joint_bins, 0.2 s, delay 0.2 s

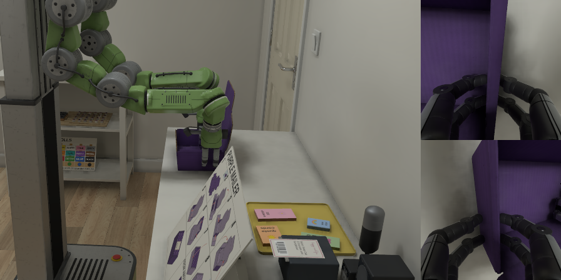R joints 1 -10 61 42 60 -115 -54, 506 -108 39, -1 38 -93, -4 92 38, 21, tips 18 -19 145, 18 18 145, -18 19 145, -18 -17 144. L joints -12 -6 41 64 41 -120 -31, 490 112 13, 3 -1 -100, -11 99 -1, 6, tips 19 12 144, 18 -11 142, -18 -11 142, -18 10 144. Torso joints 730. Base. Camera 472 -1681 689, 2 94 -34, 100 0 5

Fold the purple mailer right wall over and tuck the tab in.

128 126 129 129 128 128 128 8 128 129 128 128 126 127 128 126 126 128 130 127 128 127 135 130 132 120 132 9 128 128 128 128 128 128 128 128 128 128 128 128 128 128 128 128
